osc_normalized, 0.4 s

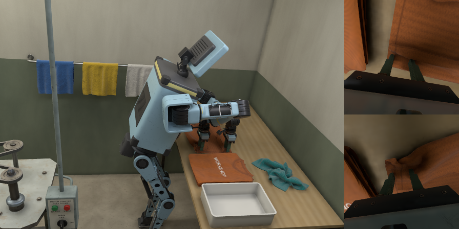R 263 -13 823, -1 0 -100, -1 100 0, 39. L 441 -21 817, 1 -2 -100, 1 100 -2, 40. Base. Camera -315 -1685 1981, 19 86 -47, 98 -15 11

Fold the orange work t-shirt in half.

[0.000, 0.001, -0.033, 0.000, 0.000, 0.000, 0.29, 0.001, -0.001, -0.016, 0.000, 0.000, 0.000, 0.28, 0.000, 0.000, 0.000]
